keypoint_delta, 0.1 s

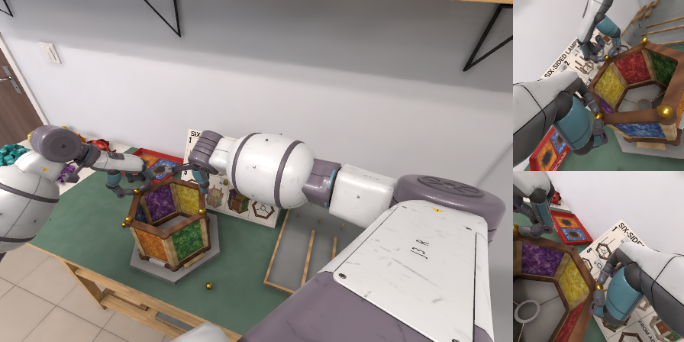R -155 531 585, -2 100 6, -29 -6 95, 4, tips 24 40 133, 27 73 135, 9 56 79. L -356 531 550, 1 100 8, -80 5 -60, 4, tips 25 -39 133, 27 -72 135, 9 -55 79. Base. Camera 723, 3 62 79, 100 -5 0

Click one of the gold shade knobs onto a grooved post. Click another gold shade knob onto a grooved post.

R500504501502500495499500504t500499500i500501500m500500500 L500504501497500497504499502t500501500i500499500m500501501 B500500500
